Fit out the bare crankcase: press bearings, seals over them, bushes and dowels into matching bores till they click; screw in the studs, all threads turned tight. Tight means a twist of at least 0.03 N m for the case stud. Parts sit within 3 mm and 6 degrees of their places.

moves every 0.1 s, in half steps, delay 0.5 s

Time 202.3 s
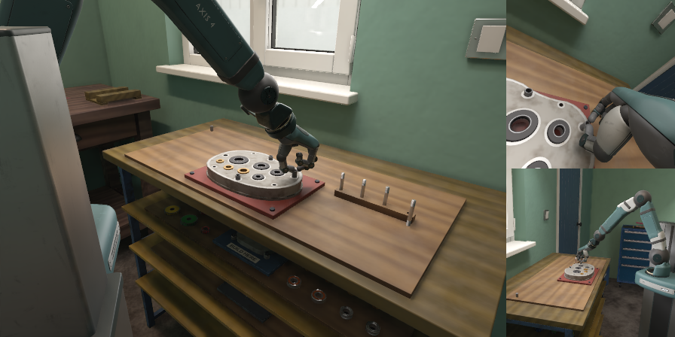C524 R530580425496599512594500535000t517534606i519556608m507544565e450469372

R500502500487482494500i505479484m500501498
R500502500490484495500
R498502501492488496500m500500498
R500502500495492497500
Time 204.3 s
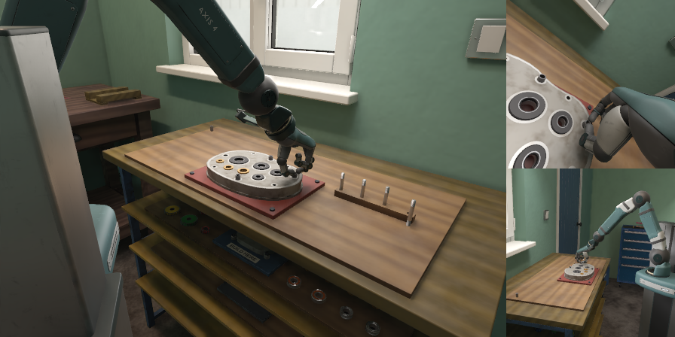C524 R530582425501600501586499551001t518535605i519557607m507545562e452470374

R502482499m500499506
R499478503m500500506
R491478518500496500500m500500506
R482480535500492500500m500500506
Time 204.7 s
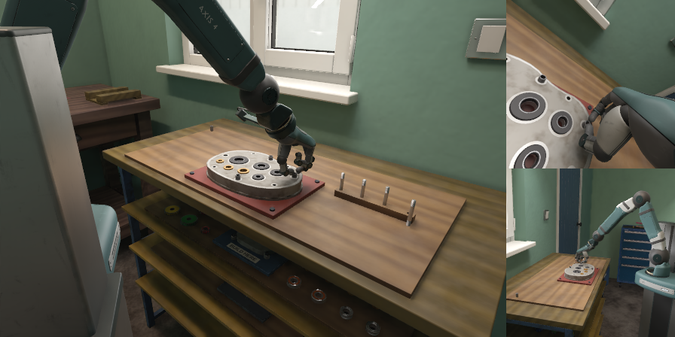C524 R530582425500600500586500552003t518533606i519558607m507545562e451469374

R470484561500486500500
R460486581500480500500
R453492592500478500500
R450494597500478500500
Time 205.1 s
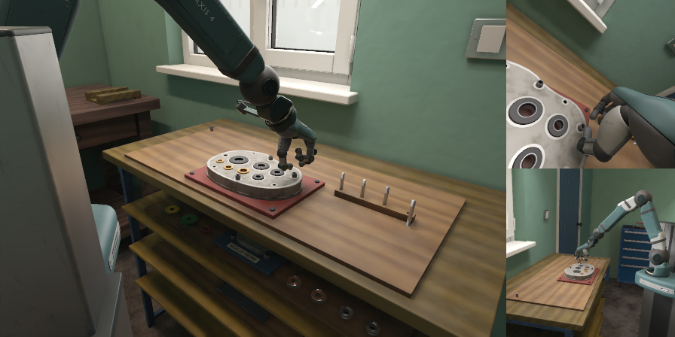C524 R529577426500600500585500552009t518530606i518564608m507544568e449468372

R448496597500478500500
R446498598500478500500
R448500597501480502500
R448500597503480501500
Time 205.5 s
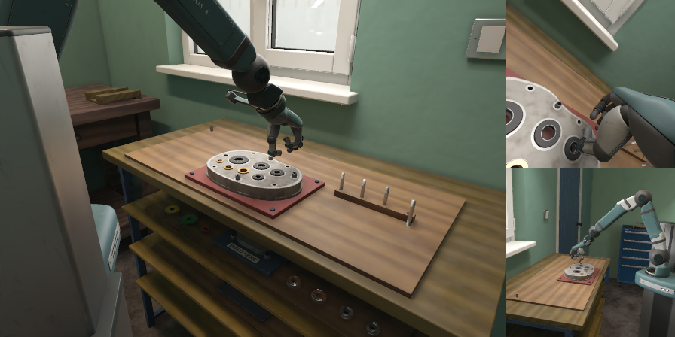C524 R523574439500600500578500562009t518529606i518564608m507544574e447468375

R446502598502480499500
R446502598502482499500
R448502597501482502500
R448504596500482500500
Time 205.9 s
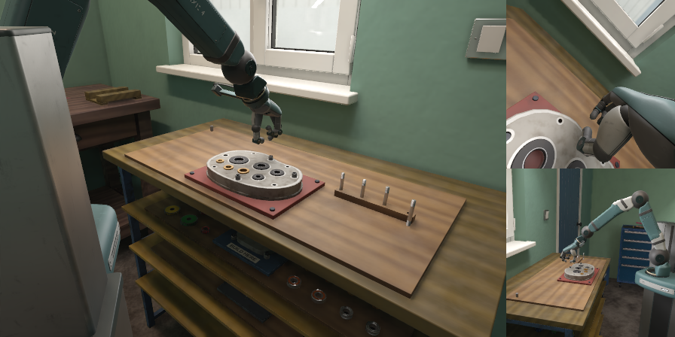C524 R512573460500600499567500574009t518529606i518564608m507544574e446470382

R448506596502484499500
R450506595502484499500
R450506595502486499500
R450508595502486499500
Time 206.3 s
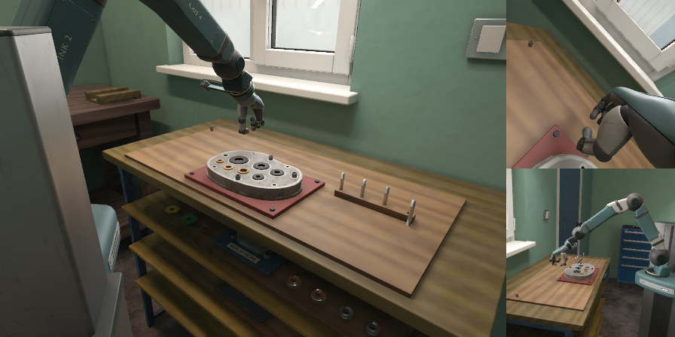C524 R501573480500600500556500583009t518529606i518564608m507544574e446474391

R448510596500486500500
R448512596500486500500
R449514593502488499500
R450516590502488499500
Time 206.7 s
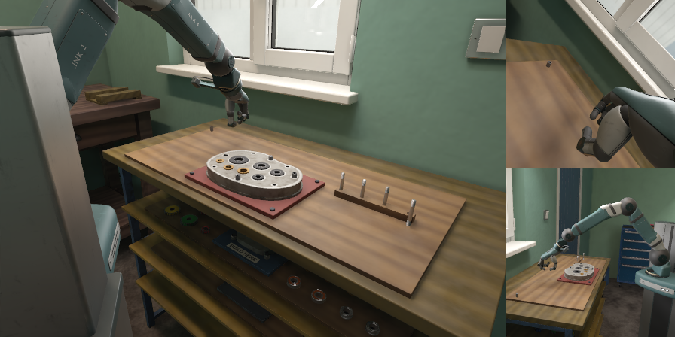C524 R491575501500600499545500590009t518529606i518564608m507544574e446480402

R452518590502490499500
R456522584502490499500
R463524567502492499500
R472526549
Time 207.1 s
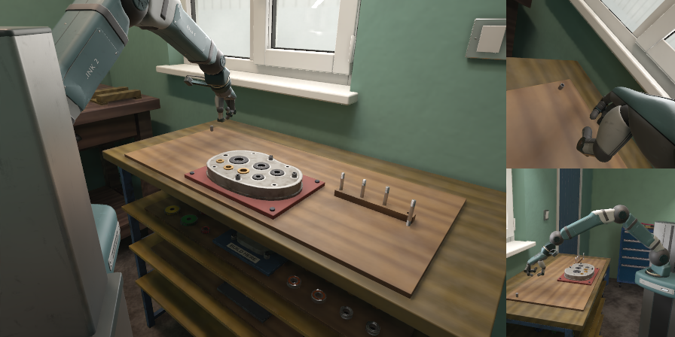C524 R480577521500600499535501594009t518529606i518564608m507544574e445490415

R485522530502498499500
R491518516502498499500
hold
R498502501500500500500
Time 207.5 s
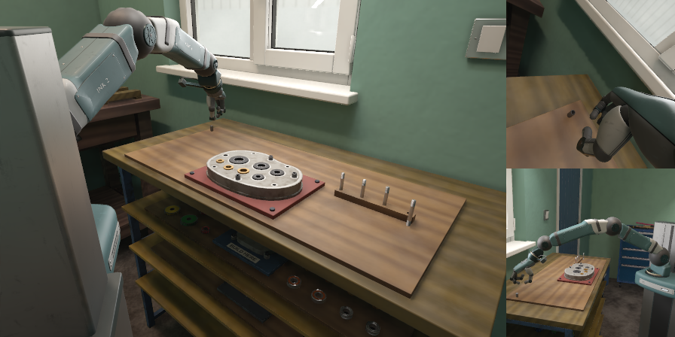C524 R470581540500600499527501596009t518529606i518564608m507544574e443506427

hold
hold
R497508499
R494516500
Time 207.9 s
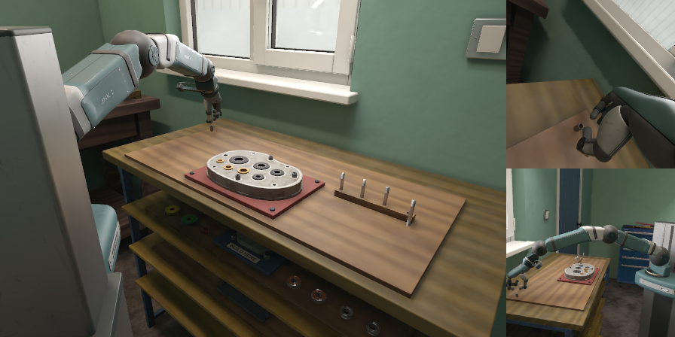C524 R467586546500600500525500597009t518529606i518564608m507544574e442516433

R496520501
R499516503
R500512500
R500508500
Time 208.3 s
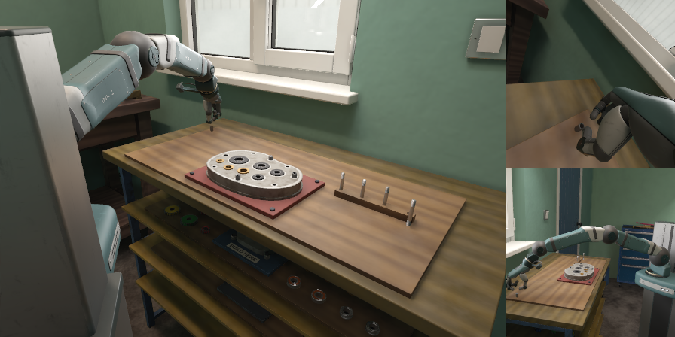C524 R467586546500600500525500597009t518529606i518564608m507544574e441516433

hold
hold
hold
Rt500505500i501495500
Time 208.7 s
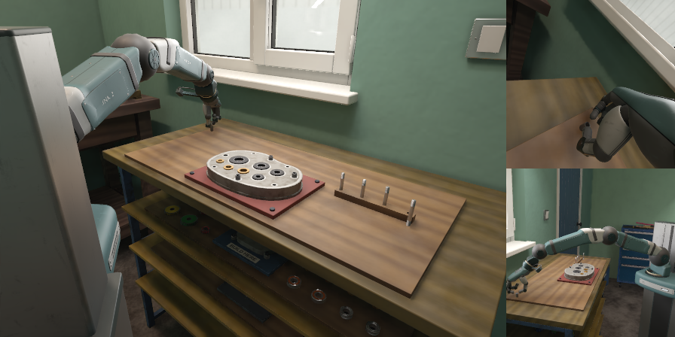C524 R466590546500600500525500597009t518529606i518564608m507544574e441518433

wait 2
Ri500495500
Rt500501500i500495500
Rt499497500i500495500
Rt500498499i500500499
